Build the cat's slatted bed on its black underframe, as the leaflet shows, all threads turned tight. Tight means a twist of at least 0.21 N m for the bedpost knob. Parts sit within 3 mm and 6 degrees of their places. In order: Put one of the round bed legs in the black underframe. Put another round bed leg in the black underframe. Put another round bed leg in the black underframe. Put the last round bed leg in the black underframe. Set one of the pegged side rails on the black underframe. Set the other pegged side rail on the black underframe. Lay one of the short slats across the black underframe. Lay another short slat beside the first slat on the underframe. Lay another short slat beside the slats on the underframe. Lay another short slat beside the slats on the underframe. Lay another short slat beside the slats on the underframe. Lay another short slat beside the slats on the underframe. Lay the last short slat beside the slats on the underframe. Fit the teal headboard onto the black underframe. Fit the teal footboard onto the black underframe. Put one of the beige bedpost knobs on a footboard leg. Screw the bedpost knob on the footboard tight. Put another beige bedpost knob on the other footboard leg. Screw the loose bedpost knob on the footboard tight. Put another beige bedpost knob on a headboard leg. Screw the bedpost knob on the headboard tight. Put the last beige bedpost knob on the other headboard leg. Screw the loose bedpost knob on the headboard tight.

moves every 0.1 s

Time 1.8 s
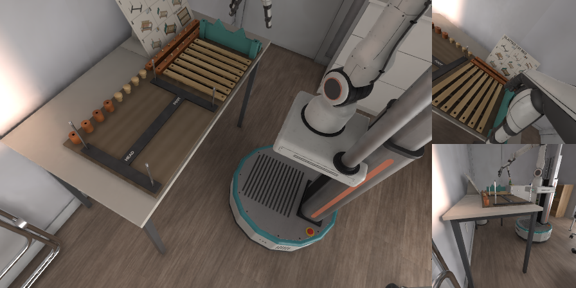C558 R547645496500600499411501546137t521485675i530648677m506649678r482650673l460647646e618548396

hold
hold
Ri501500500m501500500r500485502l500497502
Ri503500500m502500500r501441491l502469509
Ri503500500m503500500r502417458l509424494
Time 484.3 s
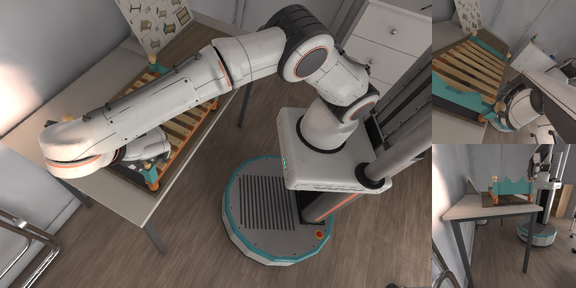C558 R463658333499600501565500576023t517544676i534589678m509588678r486558581l469558573e538567343

R501500502498526499500t502499500i500501500m500502500l501499502
Rt501499500m500503500
R501500501499503500500t501499500i500502500m500503500
Rt501498500i500503500m500503500
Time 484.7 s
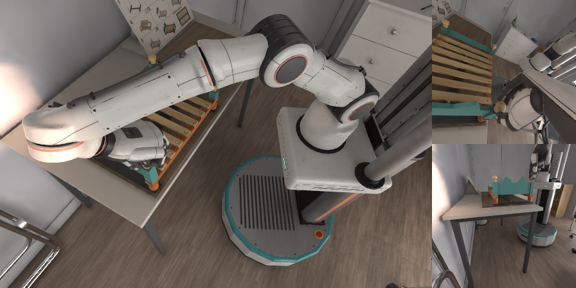C558 R463658333500600500581500559028t518541676i534590678m509591678r487558582l470557575e534572345

R501499501t501497500i500504500m500503500
Ri500502500r500499501
Rt501499500r499499503l500500504
Rt502500500l500499505
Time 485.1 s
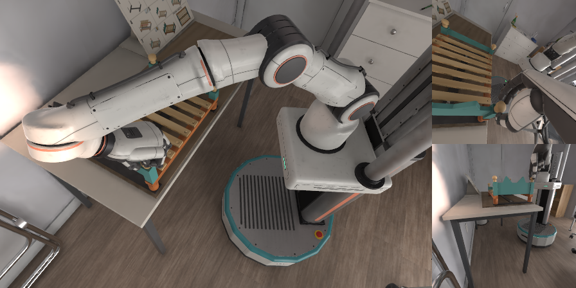C558 R463658334500600500581500559034t519539676i534593678m509594678r487557584l470557576e534572345

Rr499501506l500499503
Ri500501500r500500505l500500502
R501499501500498500500r500501505l500500502
R501499502500491500500r500500503l500500502
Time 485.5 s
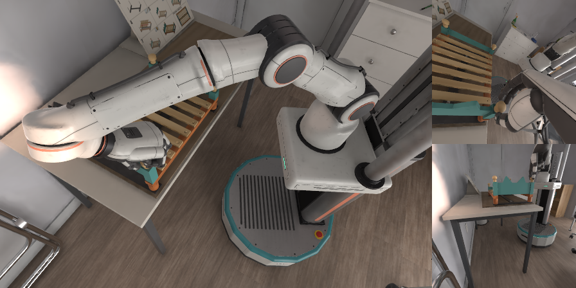C558 R463658334500600500580500560034t521539676i534594678m509594678r486558590l469557580e534572345

R501499502500482500500r500500503l500500502
R500498501500470500500l500500502
R500498500500461501500t500502500i500497500m500497500r500499502l501499503
R501498500500457501500t500505500i500495500m500495500
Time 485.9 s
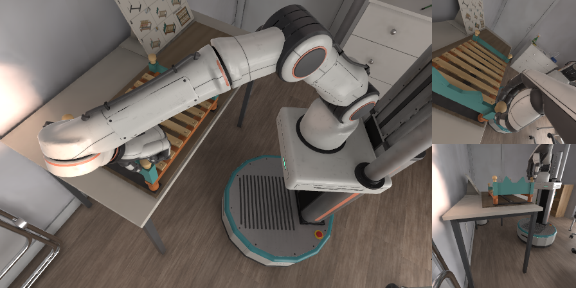C558 R462658334500600499550500587033t521539676i534594678m509593678r486557593l469556583e541564343

R502498500501458501500m500495500
R501499500501466501500t500504500i500495500m500495500
R501499500501476501500t500499500i500495500m501500500
R501499501500487501500t501505499i499498499m500497499
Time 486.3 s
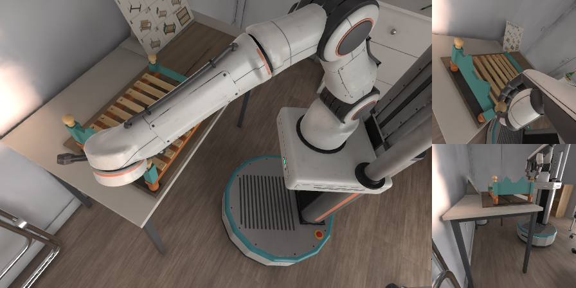C558 R463658334500600500500500600026t521542677i534588678m509589679r486557594l470555584e552554345

Rt501517495i498494497m500492496r500501497l500500497
R501498501500501500500t502527491i498489496m499486494r500500496l501501496
R501498501500504500500t502521494i499491498m499489496r500500496
R501498501500511500500i499491498r500500496l501501496
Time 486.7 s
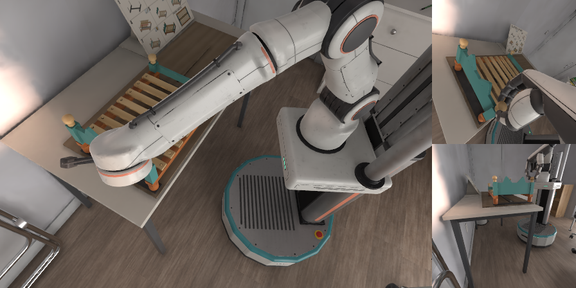C558 R463658334500600500499500600023t521544676i534587678m509589678r486557590l470556581e553553345

R501498501500518500500r500500496
R501498501500523500500r500500496l501501497
R502498502500527500500r499501496l500501497
R502498502499529500500t506523493i498491497m500487495r499501496l500501497
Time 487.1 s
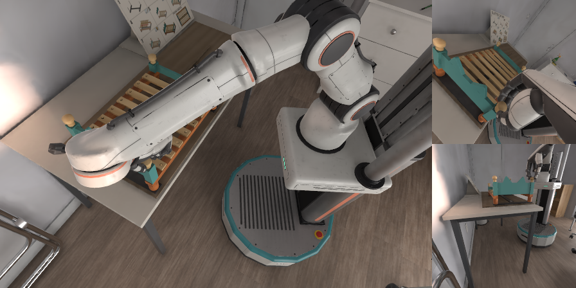C558 R462658334500600501530500595022t518544676i534587678m508588678r486557585l470558577e546560343

R501498502499529500500t507527491i497490496m500486494r500501496l500501497
R502498501499529499500t508530490i497488496m500485493r500501497l500501497
R502498501499528499500r500501497
R501498501499526500500t510529490r499502498
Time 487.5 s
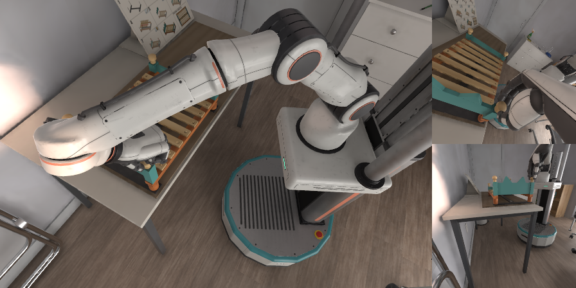C558 R463658334500600501567499574022t516545676i534587678m509588677r486558581l469559573e537568344

R501498502499522500500t512529490m499486494
R501498502499513500500
Rt514529490r500502499
hold
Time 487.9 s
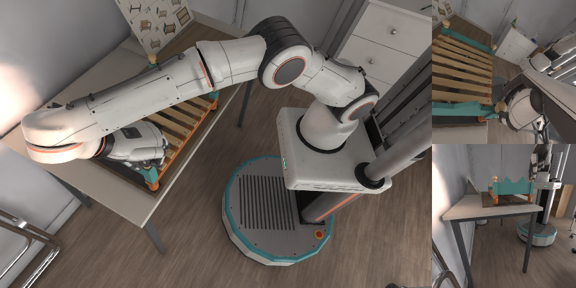C558 R463658334500600500580500559021t516545676i534587678m509588677r486561580l469559573e534572345

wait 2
Rt511522494i497490497m499489496
Rt504508498i499497499m500496499
Rt500499500i500501500m500501500
R502498501t500499500i500501500
Rt500499500i500502500m500502500
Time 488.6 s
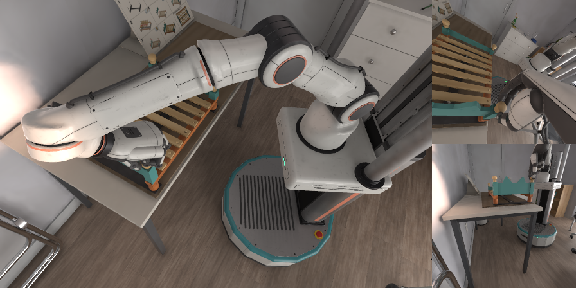C558 R463658334500600500581500559026t516542676i534588678m508589678r486561579l469559572e534572345

Rt500499500i500502500m500502500
Rt501495500i500506500m500506500r500499502l500499502
R501499501t503494500i500506500l501497504
Rt504496500r500497508l501497507
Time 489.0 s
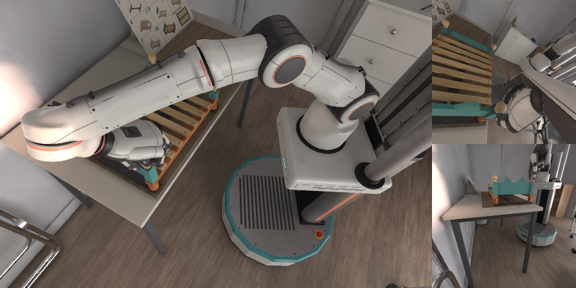C558 R463658334500600500581500559037t518537676i534595678m508595678r486560582l469557575e534572345

Ri499502500r500498505l501499505
Rt502500500r500496506l500500503
Rr500498505l500500502
R501498501l500500502
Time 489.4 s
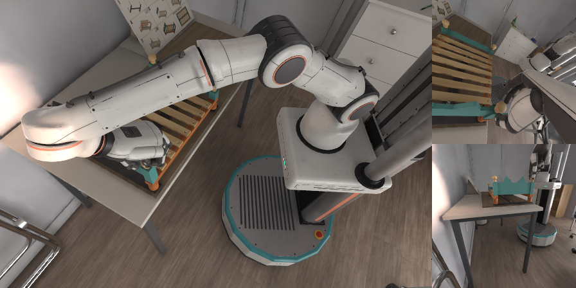C558 R463658334500600500581500559038t520536676i533596678m508596678r486556590l469556580e534572345

Rr500500503l501500502
Rr500501502l501500502
Rr500501502l501500502
Rr500501502l500500502
R501499501500499500500t501502500i500498500m500499500l500500502
R501500501500491500500t501503500i500499500
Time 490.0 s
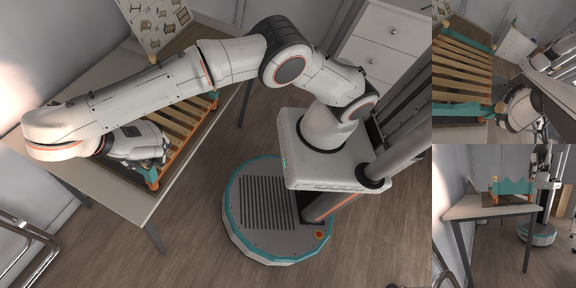C558 R463657334500600500581500559038t521537676i533595678m508595678r486557594l469556584e534572345

R501500501500482500500t501509498i500496499m500495498r500501497l501500498
R502499500500472501500t500503500i500496500m500495500r499500500l501500500
R501499501500464501500t500502501r500500501
R502499500500467500500t500495501i500497501m500497501
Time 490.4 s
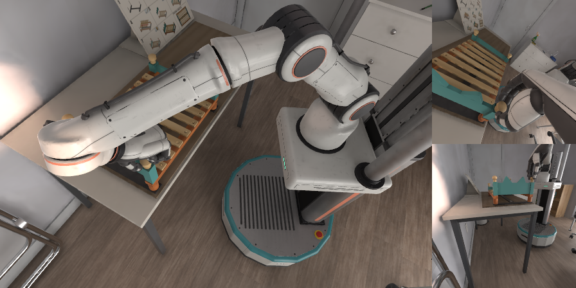C558 R462658334500600499551501586029t521541676i533591678m508591678r486557593l470556584e541564343

R501499500501476500500i500496500m500495500
R501499501501487501500t500497500i500495500
Ri500494500m501500500
R501498500500501500500t500508499i500497499m500497499r500500499
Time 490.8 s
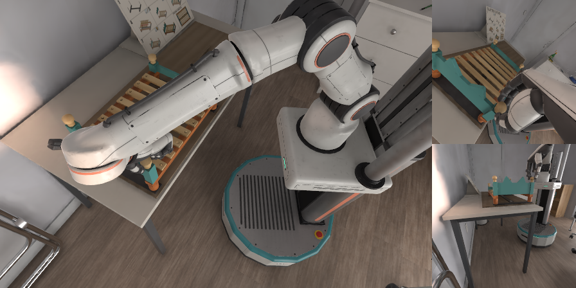C558 R463658334500600500530500595029t521537677i534587679m509588678r486557594l470556584e546560343

R500498500500503500500t501520495i499492497m500491496r500500496l500500497
R501499500500510500500t503529491i497487495m499486494l501500496
R501498501500517500500t503527491i497486495m499485493r500500496
R501498501499522500500t504528491i497485495m499483493r500500496l501501496
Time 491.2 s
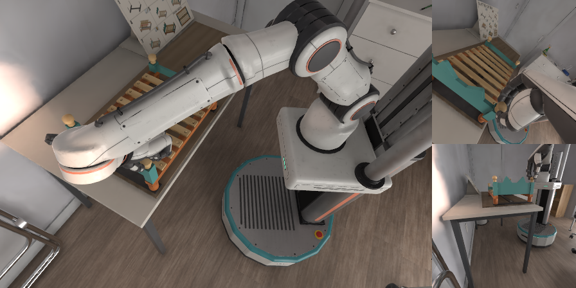C558 R462658334500600501543499590023t519543675i534586678m509588678r486557590l470556581e542563343

R502498501499524500500r499500496
R502498501499524500500t508527491r499500496l500501497
R502498500499524500500t510528491r500501496l500501497
R502498500499521500500
